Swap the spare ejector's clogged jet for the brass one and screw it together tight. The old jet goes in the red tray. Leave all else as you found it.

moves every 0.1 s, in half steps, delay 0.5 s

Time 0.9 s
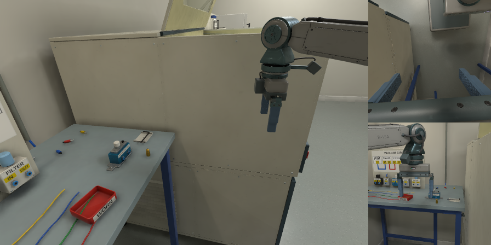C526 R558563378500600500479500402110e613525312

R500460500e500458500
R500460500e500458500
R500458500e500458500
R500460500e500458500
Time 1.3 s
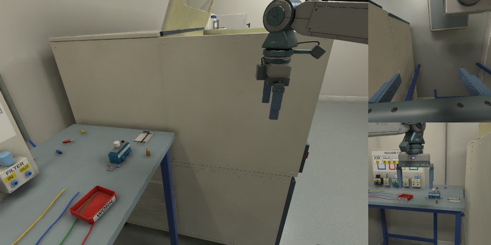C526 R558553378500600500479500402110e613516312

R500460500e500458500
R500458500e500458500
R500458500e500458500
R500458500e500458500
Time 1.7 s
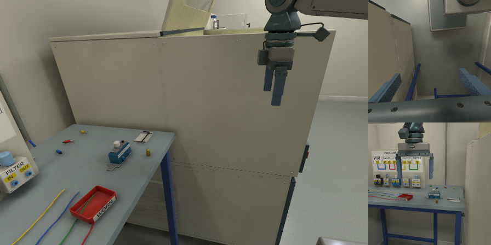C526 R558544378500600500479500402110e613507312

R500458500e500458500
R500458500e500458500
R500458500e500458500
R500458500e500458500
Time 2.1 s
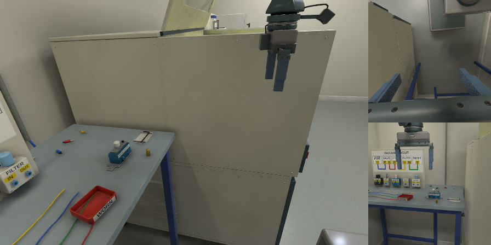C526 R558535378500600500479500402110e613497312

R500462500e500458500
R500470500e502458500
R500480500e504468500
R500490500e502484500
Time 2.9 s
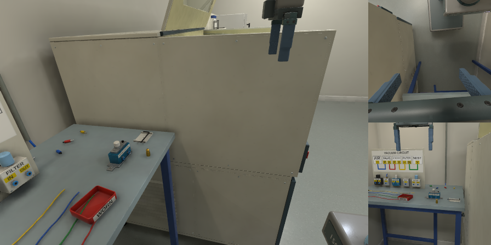C526 R558519378500600500479500402110e613480312

B516500500
B529500500
B541500500
B550500500
B557500500
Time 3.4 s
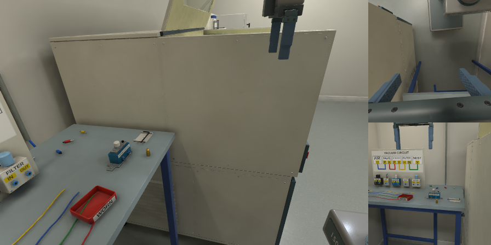C526 R558519378500600500479500402110e612480312

B562500500
B565500500
B564500500
B561500501
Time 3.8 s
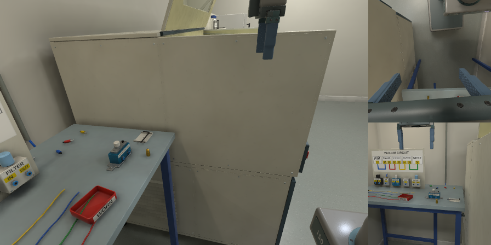C526 R545519381500600500479500402110e597480315

B556500501
B548500500
B538500500
B526500500
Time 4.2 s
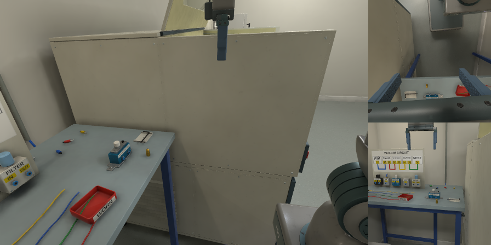C526 R518519387500600500479500402110e570480321

B514500500
hold
hold
hold
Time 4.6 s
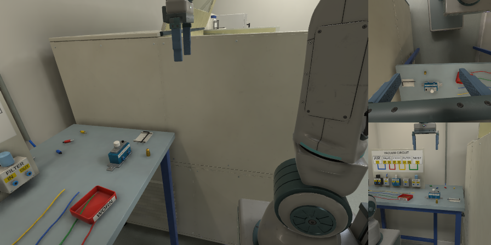C526 R495519391500600500479500402110e549480325

hold
hold
hold
R481498508500510500460
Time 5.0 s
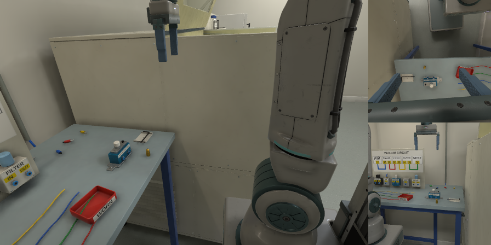C526 R490519392500600500479500402110e545480326

R458496518500522500460
R431496529500540500460
R414494538500556500460
R407504541500572500467
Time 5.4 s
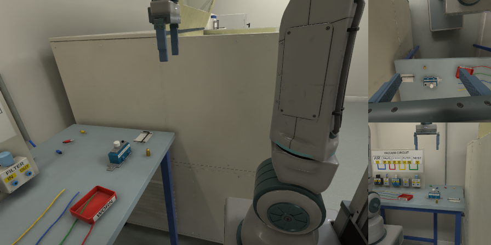C526 R490519392500600500479500402110e545480326

R410520539500584500500
R422544534500590500500
R433564527500594500500
R445580523500594502500
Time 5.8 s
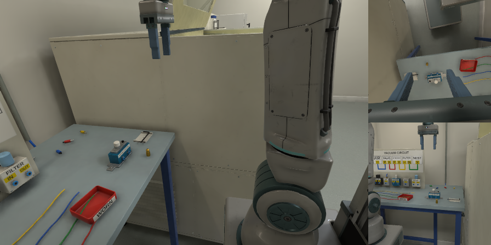C526 R480518397500600500458500409049e531481332

R456588520502592502500
R460592518502590500500
R460594516500590500500
R458594516500588500500
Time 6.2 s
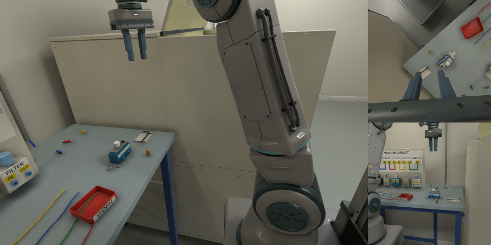C526 R461524405501600500413501451030e514487339

R460594518500584500500e443532502
R460594518500578502500e441536502
R460592518502572502500
R464584517502562500500
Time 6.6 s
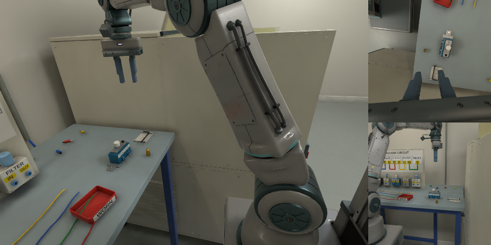C526 R451544409501600500402501518030e504492340

R469574513500550500500
R475556510500534500500
R485534507500520500500
R494516503
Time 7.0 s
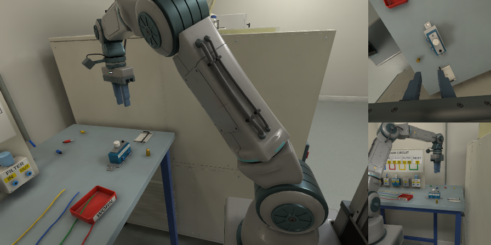C526 R442564413500600499430500571030e492499341

hold
hold
hold
hold
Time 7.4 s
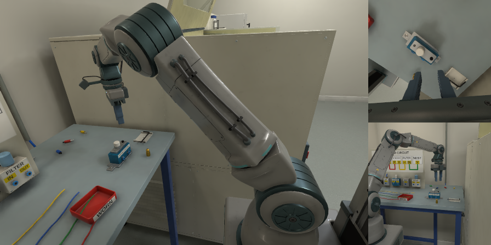C526 R436579415500600500457501590030e484506343

R500518500500500500487
R500538500
R498558498
R496564498
R496552498
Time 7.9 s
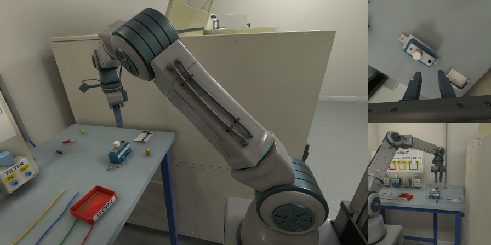C526 R436580416500600500458500591030e484506343

R500534500
R500516500
R500504500
hold
